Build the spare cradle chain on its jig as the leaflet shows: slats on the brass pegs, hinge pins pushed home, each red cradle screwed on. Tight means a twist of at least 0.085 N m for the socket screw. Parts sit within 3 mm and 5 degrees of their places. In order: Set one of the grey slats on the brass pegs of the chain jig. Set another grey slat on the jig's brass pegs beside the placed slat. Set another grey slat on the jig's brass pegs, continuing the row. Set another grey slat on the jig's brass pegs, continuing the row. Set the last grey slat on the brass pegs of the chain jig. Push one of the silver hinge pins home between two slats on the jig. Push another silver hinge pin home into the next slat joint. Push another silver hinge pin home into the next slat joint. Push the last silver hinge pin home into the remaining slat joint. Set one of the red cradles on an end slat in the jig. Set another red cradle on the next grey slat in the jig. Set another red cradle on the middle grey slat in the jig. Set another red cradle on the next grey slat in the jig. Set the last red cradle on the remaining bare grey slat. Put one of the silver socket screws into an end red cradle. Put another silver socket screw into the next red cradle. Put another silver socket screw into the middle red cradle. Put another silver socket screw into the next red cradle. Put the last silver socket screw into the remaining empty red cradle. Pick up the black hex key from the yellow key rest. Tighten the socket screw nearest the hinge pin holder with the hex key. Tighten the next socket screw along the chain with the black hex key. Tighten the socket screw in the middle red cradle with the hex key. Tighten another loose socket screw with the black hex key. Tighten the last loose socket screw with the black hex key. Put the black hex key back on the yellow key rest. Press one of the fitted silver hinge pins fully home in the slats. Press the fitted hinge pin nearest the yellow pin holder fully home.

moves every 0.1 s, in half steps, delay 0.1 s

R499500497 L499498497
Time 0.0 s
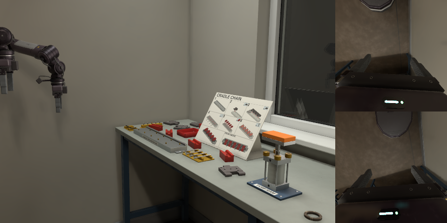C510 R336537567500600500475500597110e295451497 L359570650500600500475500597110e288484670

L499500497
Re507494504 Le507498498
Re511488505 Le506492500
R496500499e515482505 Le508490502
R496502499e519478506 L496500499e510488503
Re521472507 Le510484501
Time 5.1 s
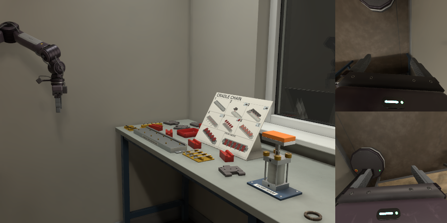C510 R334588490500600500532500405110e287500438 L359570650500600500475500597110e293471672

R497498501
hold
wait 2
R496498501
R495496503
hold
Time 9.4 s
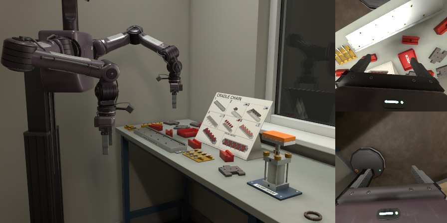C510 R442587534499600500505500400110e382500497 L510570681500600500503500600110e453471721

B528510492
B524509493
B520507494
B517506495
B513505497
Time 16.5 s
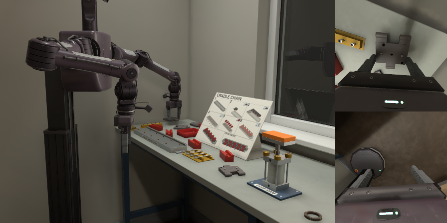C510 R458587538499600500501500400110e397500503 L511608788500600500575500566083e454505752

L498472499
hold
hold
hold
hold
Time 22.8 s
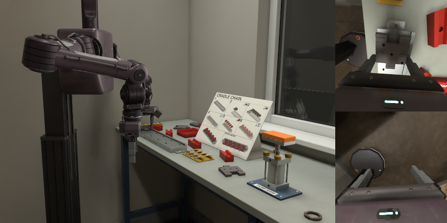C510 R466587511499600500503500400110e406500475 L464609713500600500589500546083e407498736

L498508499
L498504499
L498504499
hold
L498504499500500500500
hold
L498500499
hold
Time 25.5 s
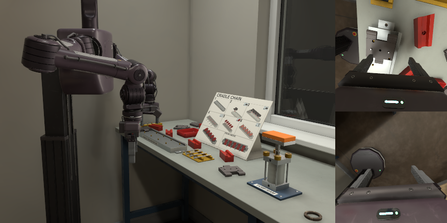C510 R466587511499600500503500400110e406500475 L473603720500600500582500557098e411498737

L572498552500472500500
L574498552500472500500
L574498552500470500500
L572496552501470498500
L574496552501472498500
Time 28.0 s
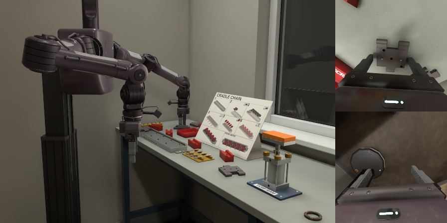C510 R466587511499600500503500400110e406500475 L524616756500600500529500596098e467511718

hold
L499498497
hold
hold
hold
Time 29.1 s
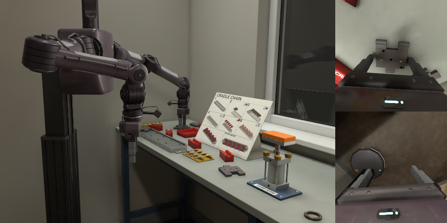C510 R466587511499600500503500400110e406500475 L524616756500600500529500596098e467512718

hold
L497498497500500500460
L497498497500500500460
L498498499500500500460
L498498499502500501460
L496498499500500500460
L496498499500500500490
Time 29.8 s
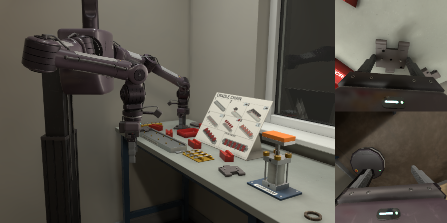C510 R466587511499600500503500400110e406500475 L524616756500600500529500596084e468512718

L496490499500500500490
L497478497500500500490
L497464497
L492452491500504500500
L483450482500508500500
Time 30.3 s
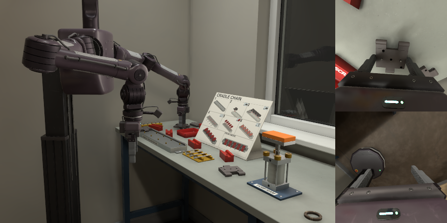C510 R466587511499600500503500400110e406500475 L524614755500600500529500596084e466509720

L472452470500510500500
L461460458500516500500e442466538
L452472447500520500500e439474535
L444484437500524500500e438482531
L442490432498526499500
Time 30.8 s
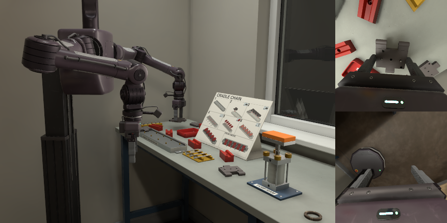C510 R466587511499600500503500400110e406500475 L517602748500600501539500592084e450499731

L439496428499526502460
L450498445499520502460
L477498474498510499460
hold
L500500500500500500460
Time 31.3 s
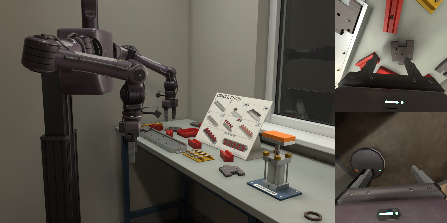C510 R466587511499600500503500400110e406500475 L503600732500600500557500582067e437498735

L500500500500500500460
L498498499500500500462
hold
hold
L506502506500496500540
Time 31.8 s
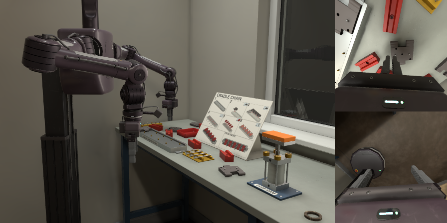C510 R466587511499600500503500400110e406500475 L503600732500600500558500582000e437498735

L516506516500490500540
L527512527500482500540
L533518535500478500540
L527522527500482500540
L514520515500490500540
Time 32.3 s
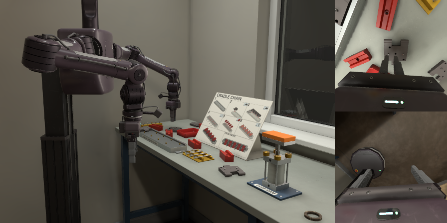C510 R466587511499600500503500400110e406500475 L509603738500600500547500588021e444499733

L503510505501496498540
L498502499501500498540
L496498499500500500534
hold
hold
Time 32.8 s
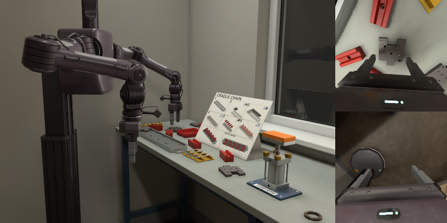C510 R466587511499600500503500400110e406500475 L511606740500600500543500590093e447500732

hold
L498500499
L498508499
L498520499
L498530499
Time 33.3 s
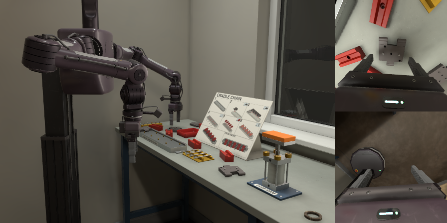C510 R466587511499600500503500400110e406500475 L511607740500600500543500590098e447500732

L500534500
L497532501
L498524499
L498512499
hold
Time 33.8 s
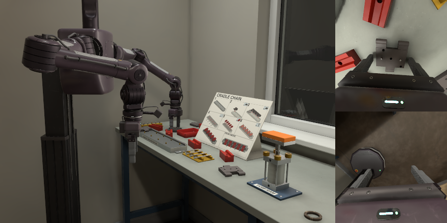C510 R466587511499600500503500400110e406500475 L511616740500600500543500590098e451503730

hold
hold
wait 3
L500498500
hold
hold
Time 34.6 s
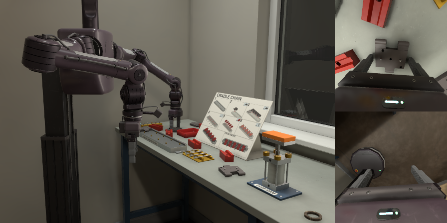C510 R466587511499600500503500400110e406500475 L511616740500600500543500590098e451503730

hold
L499498497500502500460
L499498497500502500460
L498498499500500500460
hold
hold
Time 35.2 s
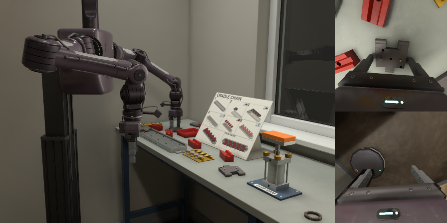C510 R466587511499600500503500400110e406500475 L511616740500600500544500590092e451503730

L498498499501500498460
L498498499501500498490
L498500499500500500490
L498492499500500500490
L498478499
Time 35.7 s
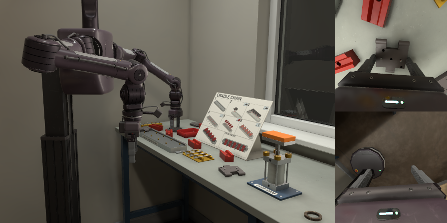C510 R466587511499600500503500400110e406500475 L511616740500600500544500590084e451503730

L497462497
L490452493500502500500
L483450482500508500500
L472454468500512500500
L461462456500518500500
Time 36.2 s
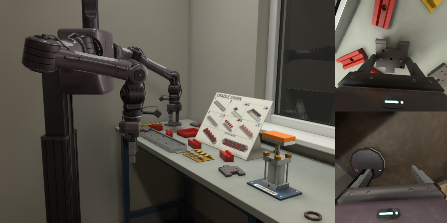C510 R466587511499600500503500400110e406500475 L509606737500600500547500588084e445500733

L452472447500522500500
L446482439500526500500
L439490433499528502500
L438496430499530502500
L436498430498530499500
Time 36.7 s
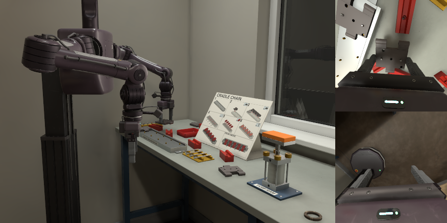C510 R466587511499600500503500400110e406500475 L495600721500600500566500575084e431498736

L436498430498528499500
L437498432500528500500
L441502435499528502500
L446506439499526502500
L457512451500520500500
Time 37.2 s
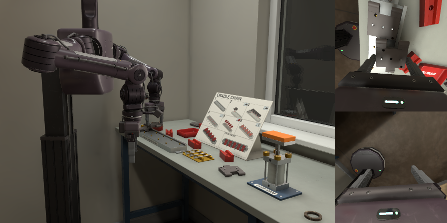C510 R466587511499600500503500400110e406500475 L478601703500600500584500554084e422498737

L470516470498512499500
L484512484498506499500
hold
L498500499
L499500502500500500500
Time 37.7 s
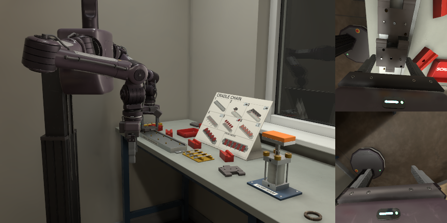C510 R466587511499600500503500400110e406500475 L473604697500600500589500546084e422498737

hold
L498498499
L498500499
L498504499
L498506499
L500506500
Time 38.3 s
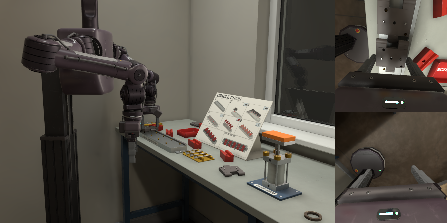C510 R466587511499600500503500400110e406500475 L473604697500600500589500546084e422498737

L500506500
L498506499
L498506499
L497506501
L497508501
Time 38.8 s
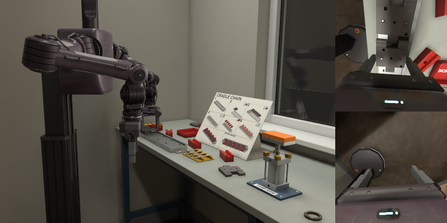C510 R466587511499600500503500400110e406500475 L473606697500600500589500546084e424499737

L498508499
L499508497500500500500
L499506497
L499506497
L498508499
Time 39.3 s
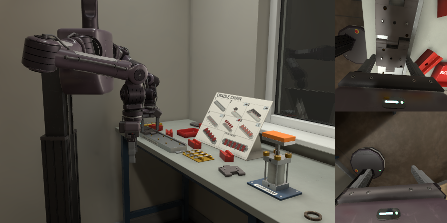C510 R466587511499600500503500400110e406500475 L473609697500600500589500546084e425499737

L498498499500500500500
hold
hold
hold
hold
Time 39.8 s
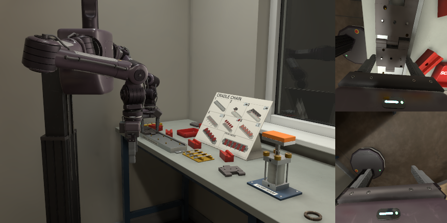C510 R466587511499600500503500400110e406500475 L473609697500600501589500546084e425499737

hold
L498498499500500500514
hold
hold
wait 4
L498488499
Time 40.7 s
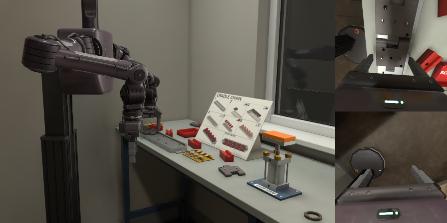C510 R466587511499600500503500400110e406500475 L473609697500600501589500546098e426499737

L501478503
L512474516
L526474531498498499500
L540478548500496500500
L552482560500496500500
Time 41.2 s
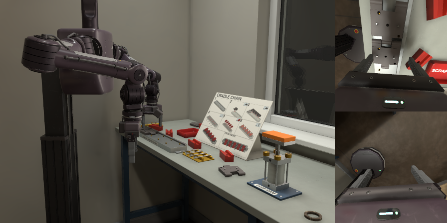C510 R466587511499600500503500400110e406500475 L477603701500600500588500547098e423498737

L560486569500496500500
L564488577500494500500
L568488578
L567486580501496498500
L567486580501494498500
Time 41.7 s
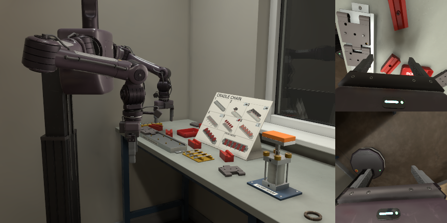C510 R466587511499600500503500400110e406500475 L495600722500600499586501551098e429498737

L567488580500494500500
L566488577500494500500
L560488571503494499500e564498482
L545490552503496499500
L527492534
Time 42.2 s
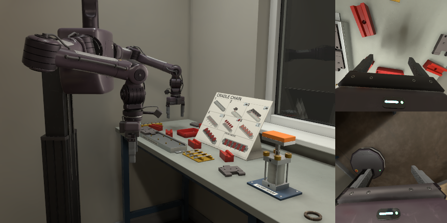C510 R466587511499600500503500400110e406499475 L513597742500600499583501556098e444499733

L510496516
hold
hold
L498498499
hold
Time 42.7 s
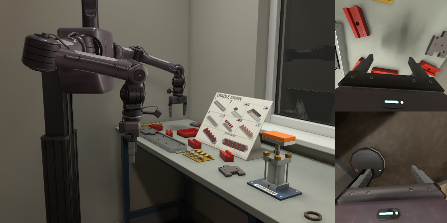C510 R466587511499600500503500400110e406499475 L515596745500600500583500556098e448499731

B499506496
B496517488
B493530480
B491540473
B490548468
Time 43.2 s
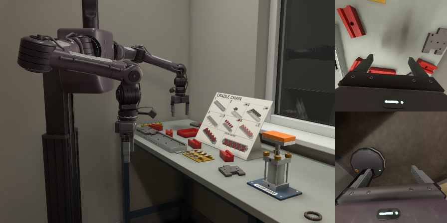C510 R460588517499600501498501400110e401499482 L520595748500600500585500552098e451499737

B490553465
B489555463
B489554463
B490551465
B491545469
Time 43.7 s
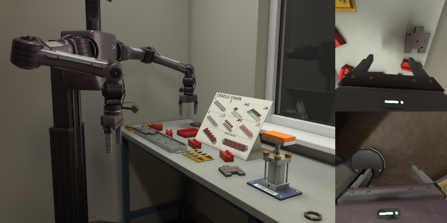C510 R444587540499600500485500401110e380499512 L535596761500600500592500540098e465499757

B493537475
B495526482
B497514490
hold
hold
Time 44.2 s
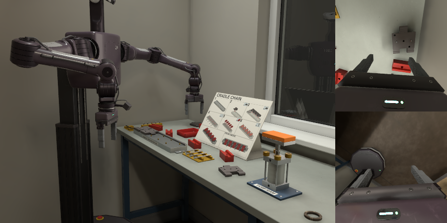C510 R437587553499600500477500403110e370499532 L544597767500600499594500533098e475499770

hold
hold
hold
hold
hold
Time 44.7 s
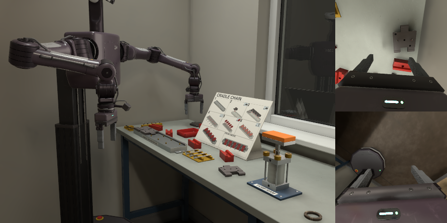C510 R437587552499600500477500403110e370499532 L543596766500600500594500533098e475499769

hold
hold
L489498488500498500492
L480502477
L468506461500496500500
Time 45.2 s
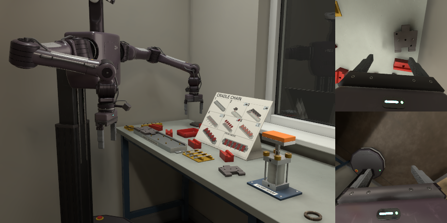C510 R437587552499600500478500403110e370499532 L543596765500600500594500534098e474499770

L459508451500492500500
L466510462500490500500
L482512484500490500500
L508512515500492500500
L528510544500492500500
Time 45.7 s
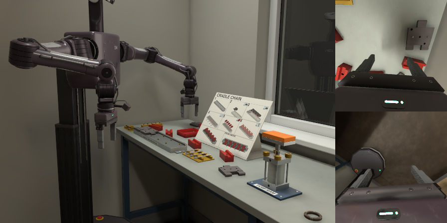C510 R437587552499600500477500403110e370499532 L535599757500600500591500541090e470499773

L541510563500492500500
L546512573500494500500
L547514571500494500500
L541516563501494498500
L528516544
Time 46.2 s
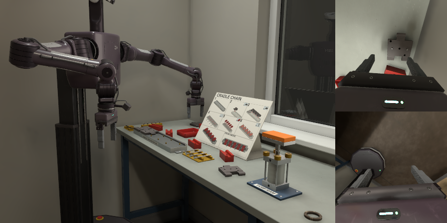C510 R437587552499600500477500403110e370499532 L548604774499600499588501547090e480503765

L513516525503498499500
L505508510
hold
hold
hold
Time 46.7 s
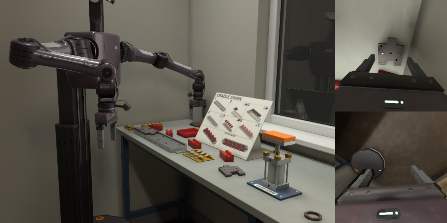C510 R437587552499600500478500403110e370499532 L551607779500600500588500548090e486507758

L498498499500500500503
hold
L496500499
L494510498
L494520500
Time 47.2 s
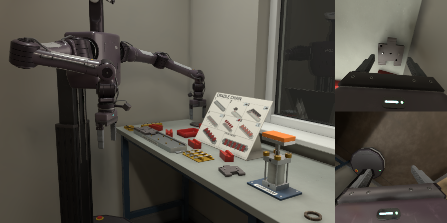C510 R437587552499600500477500403110e370499532 L551607780500600500587500548090e486507758

L496528501
L496532499
L496530499
L496524499
L496514499
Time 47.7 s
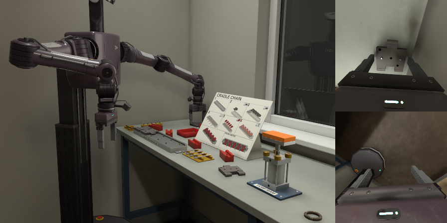C510 R437587552499600500477500403110e370499532 L551615780500600500588500548093e488512754

hold
hold
L496496501
L496496499500500500460
L496498499500500500460
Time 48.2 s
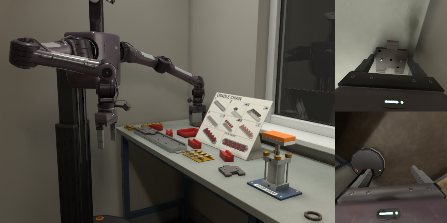C510 R437587552499600500477500403110e370499532 L550617780500600500587500548093e488514753

L496498499500500500460
hold
hold
L496496499500500500490
L498496499500500500490
L498486499500500500490
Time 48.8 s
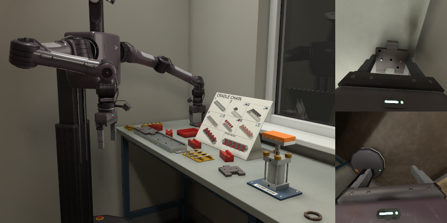C510 R437587552499600500477500403110e370499532 L550617780500600500588500548084e488514753

L497472497
L494458494498502499500
L491450489498508499500
L486450477500518500500e479458535
L484456464500526500500
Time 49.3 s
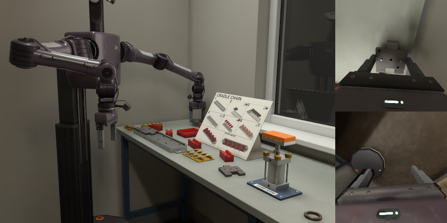C510 R437587552499600500478500403110e370499532 L550609779500600500589500546084e485508759

L479468452500534500500
L476478444500542500500
L473486439500548500500
L470494434499552502500
L471496432499552502500
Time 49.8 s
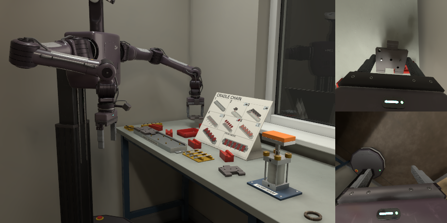C510 R437587552499600500477500403110e370499532 L545601766500600500599500512084e477501767

L469498432498552499500
L469498432498552499500
L470496434500552500500
L471496432500552500500
L471498432499552502500e511494493
